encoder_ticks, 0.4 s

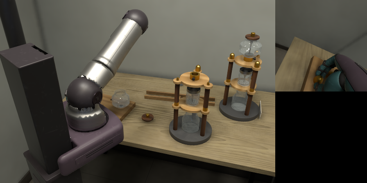R joints -15 65 46 121 27 -16 -95, 205 383 46, 0 0 -100, -17 99 0, 16, tips 15 29 125, 24 60 126, 6 60 126, -10 40 66, -21 38 59. Torso joints 672. Base. Camera -327 -701 848, 56 64 -52, 74 -68 -3
1878,2782,2577,3426,2360,1867,972,16,15,29,125,24,60,126,6,60,126,-10,40,66,-21,38,59,672,0,0,2048

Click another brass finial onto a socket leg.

1878,2765,2579,3432,2368,1874,976,0,16,43,121,23,55,124,6,55,123,-10,40,61,-20,40,56,672,0,0,2048
